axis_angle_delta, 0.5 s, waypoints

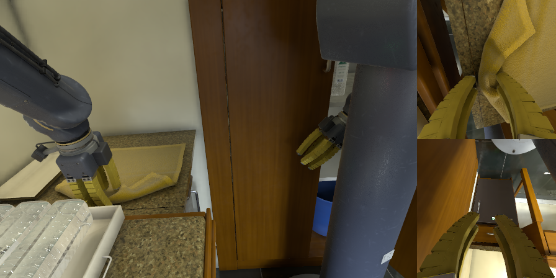R 214 4 210, 30 57 -76, -88 47 0, 31. L 213 582 298, 16 -7 -98, 91 -38 18, 41. Camera -290 501 639, 84 -30 -45, -38 -92 -9

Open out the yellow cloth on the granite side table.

right position: 0.0 0.0 0.0; rotation: -0.34 -0.41 0.85 0.1; gripper: 3.0
left position: -3.4 1.5 4.1; rotation: 0.42 0.91 0.00 10.3; gripper: 4.0
